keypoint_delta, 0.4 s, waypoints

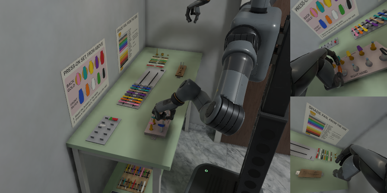R 294 438 1565, 1 100 0, -75 0 66, 22, tips 17 28 124, 25 66 125, 6 66 124, -13 40 66. L 83 734 941, 1 100 6, 99 0 -11, 10, tips 17 -27 108, 25 -63 109, 6 -44 71, -13 -40 63. Base. Camera 790, 0 54 84, 100 0 0

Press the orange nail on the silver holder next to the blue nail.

R500500500504500497497500503t500499500i500500500m500500500r500500500 L500503500495500500504500499t501499499i500502499m500500500r500500500 B500500500
